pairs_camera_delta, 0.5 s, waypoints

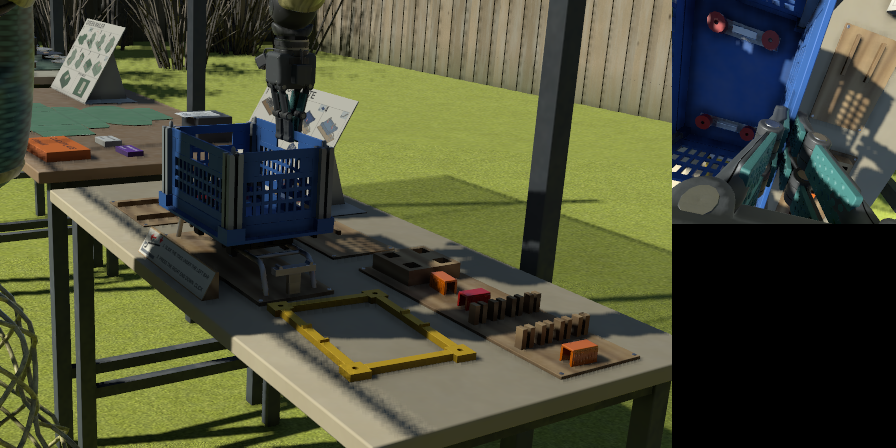R -89 -174 1742, -5 96 26, 84 -10 54, 4. Base. Camera 562, 5 -96 -27

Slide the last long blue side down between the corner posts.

position x=+0 y=+10 z=+3 rotation rx=+0.1 ry=+0.0 rz=-0.1 grip=-4 | base forward=+0 left=+0 turn_left=+0.0
